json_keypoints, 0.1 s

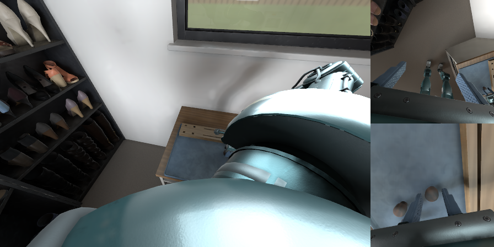R 203 -480 41, 0 0 -100, 58 -81 -1, 42. L 527 169 495, 0 0 -100, 0 -100 0, 110. Base. Head -42 47. Camera 89 -54 671, 51 -46 -73, -67 -74 0
{"right": {"points": [203.4, -480.1, 160.9, 184.9, -454.2, 41.1, 221.1, -504.8, 40.7]}, "left": {"points": [526.8, 169.1, 615.5, 526.7, 104.1, 495.5, 526.7, 234.1, 495.4]}, "base": [0.0, 0.0, 0.000], "head": [-0.733, 0.820]}

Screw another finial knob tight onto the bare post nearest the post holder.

{"right": {"points": [202.5, -479.3, 147.9, 184.2, -453.6, 28.0, 220.3, -504.2, 27.7]}, "left": {"points": [526.5, 169.3, 615.5, 526.5, 104.3, 495.6, 526.5, 234.3, 495.5]}, "base": [-0.1, -0.1, 0.000]}
